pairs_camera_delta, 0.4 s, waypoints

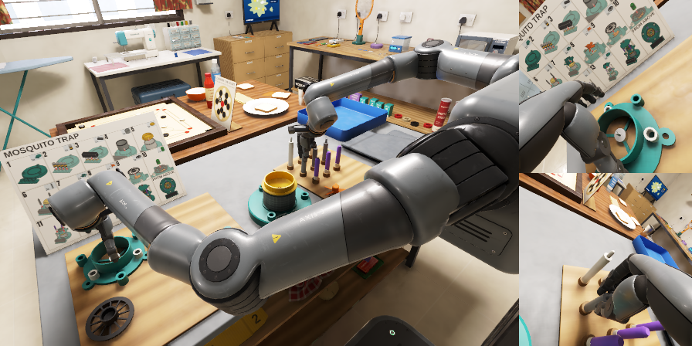R 157 -62 992, 4 83 56, -11 -55 83, 11, tips 17 30 124, 24 58 126, 6 58 125, -13 40 67. L -381 171 710, 4 83 55, 58 42 -69, 96, tips 17 23 117, 30 -116 118, 6 -117 119, -19 -117 115. Base. Camera 598, -4 -83 -55

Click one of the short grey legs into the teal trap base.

R: position x=+0 y=-7 z=-5 rotation rx=-0.3 ry=+0.7 rz=-0.1 grip=-11 thumb thumb_x=+1 thumb_y=+15 thumb_z=-4 index index_x=-1 index_y=-9 index_z=-3 middle middle_x=+0 middle_y=-4 middle_z=-3 ring ring_x=+0 ring_y=+0 ring_z=-3 | L: position x=+0 y=+0 z=-1 rotation rx=+0.5 ry=+0.0 rz=+0.2 thumb thumb_x=+0 thumb_y=+0 thumb_z=-1 index index_x=+0 index_y=+0 index_z=+0 middle middle_x=+0 middle_y=+0 middle_z=+0 ring ring_x=+0 ring_y=+0 ring_z=+0 | base forward=+0 left=+0 turn_left=+0.0
